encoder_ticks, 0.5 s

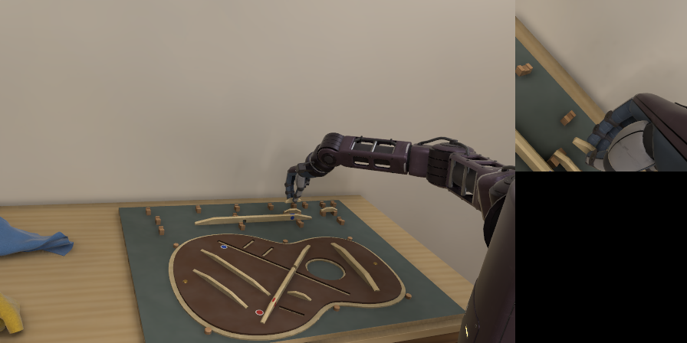R joints 66 73 -73 70 57 -50 47, 530 -550 63, 4 -4 -100, 79 -61 6, 4, tips 12 32 105, 20 48 105, 6 48 106, -8 34 53, -18 33 47. Torso joints 708. Base. Camera 206 566 558, 34 -87 -35, -91 -40 13
2796,2874,1214,2846,2693,1476,2582,4,12,32,105,20,48,105,6,48,106,-8,34,53,-18,33,47,708,0,0,2048

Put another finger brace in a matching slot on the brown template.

2815,2872,1173,3078,2656,1459,2610,0,13,35,104,20,46,105,6,46,105,-8,34,53,-18,33,47,708,0,0,2048
